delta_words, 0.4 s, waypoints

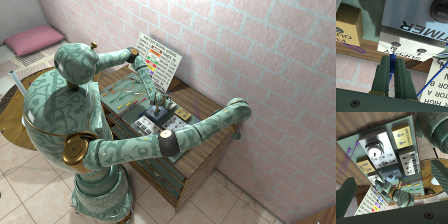R 247 769 557, -27 92 28, -73 0 -68, 110. L 84 1059 952, 46 71 54, -77 1 64, 9. Base. Camera 1948, 6 77 63, 100 -7 0

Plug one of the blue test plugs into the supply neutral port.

R right 0 L left 1 down 11 away 2 close 9 B500500500
